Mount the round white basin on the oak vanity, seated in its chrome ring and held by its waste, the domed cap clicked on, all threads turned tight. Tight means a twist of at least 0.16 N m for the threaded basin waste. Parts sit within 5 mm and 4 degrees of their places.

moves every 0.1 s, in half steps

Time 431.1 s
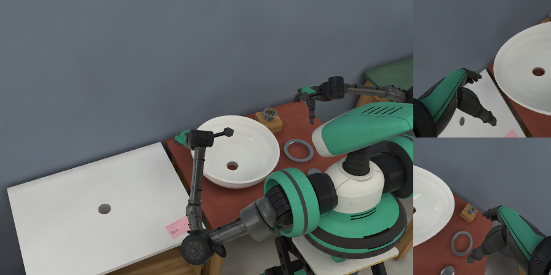C548 R602800560500600500463500593096t515488623i521606624m504606625r487607622l472604602e694773550 L500810512500600500537500407096t515512623i521394624m504394625r487393622l472396602e509820429

hold
B500497500
B499490501
B499480502
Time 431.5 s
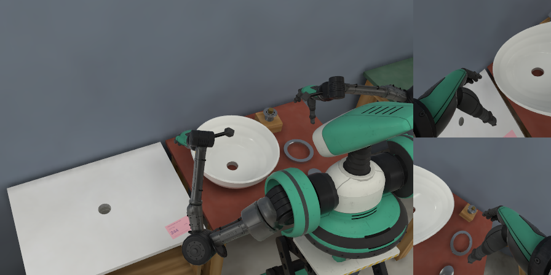C548 R603800560500600500462500593096t515488623i521606624m504606625r487607622l472604602e695773551 L502811513500600500538500407096t515512623i521394624m504394625r487393622l472396602e510820429

B498470503
B497460503
R506500502 B496452504
B497446505
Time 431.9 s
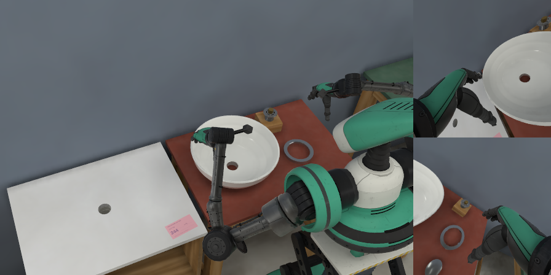C548 R619800565500600500462500592096t515488623i521606624m504606625r487607622l472604602e709773556 L518810517500600500538500408096t515512623i521394624m504394625r487393622l472396602e525820433

L503498500 B496441506
B496437506
B496436506
B496436505
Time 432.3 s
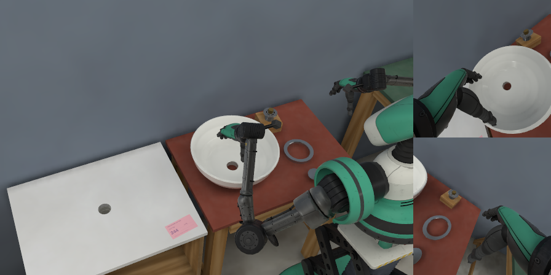C548 R642800573500600500460500592096t515488623i521606624m504606625r487607622l472604602e731773565 L542810523500600500540500408096t515512623i521394624m504394625r487393622l472396602e549820439

B496438505
B496443505
B497449505
B497456504
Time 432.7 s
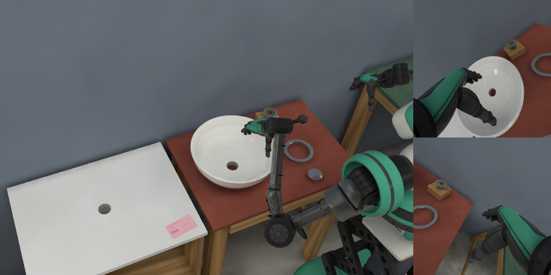C548 R662800581500600500459500591096t515488623i521606624m504606625r487607622l472604602e752773574 L563810529500600500541500409096t515512623i521394624m504394625r487393622l472396602e572820445

B498464503
B498474502
B499485502
hold
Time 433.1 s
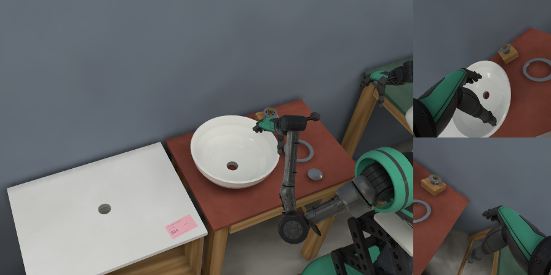C548 R671800584499600500458500591096t515488623i521606624m504606625r487607622l472604602e762773579 L571810532500600500542500409096t515512623i521394624m504394625r487393622l472396602e583820448

hold
hold
hold
hold
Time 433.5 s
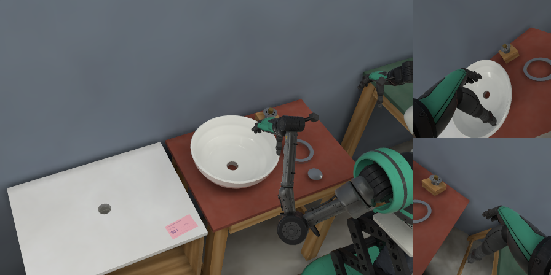C548 R670800584500600500458500591096t515488623i521606624m504606625r487607622l472604602e762773579 L570810531500600500542500409096t515512623i521394624m504394625r487393622l472396602e583820448

L532500534500512500500t500496501i500504501m500504500r500505500l500503502e478468498
L558508568500524500500t500490501i500510501m500510500r500510500l500507504e464452512
L569520580500528500500t500489501i500512501m500512500r500512500l500509504
L567534579501528498500t500487500i500512500m500512500r500512500l501509504
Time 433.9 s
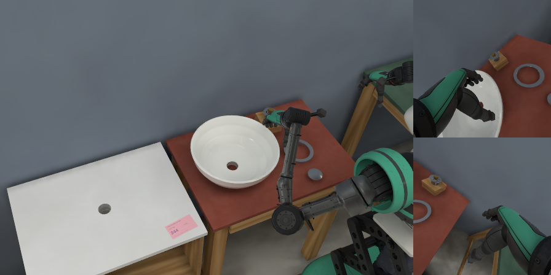C548 R670800584500600500458500591096t515488623i521606624m504606625r487607622l472604602e762773579 L581813544500600499528499404081t515502624i521406626m504404625r488404622l472404606e578813451

L565548575503526500500t500488500i500511500m500512500r500512500l501508503
L562562572503524500500t500488500i500511500m500512500r500512500l500509502
L561570568503524500500t500487500i500511500m500512500r500512500l500512502
L559574567503524500500t500488500i500512500m500512500r500512500l500514501
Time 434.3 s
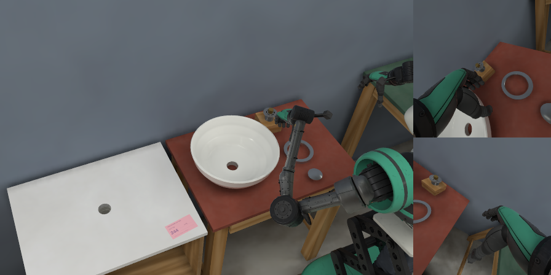C548 R670800583500600500458500591096t515488623i521606624m504606625r487607622l472604602e762773579 L594826558499600499510499401052t515487624i521420626m504419625r488419622l472416609e579817461

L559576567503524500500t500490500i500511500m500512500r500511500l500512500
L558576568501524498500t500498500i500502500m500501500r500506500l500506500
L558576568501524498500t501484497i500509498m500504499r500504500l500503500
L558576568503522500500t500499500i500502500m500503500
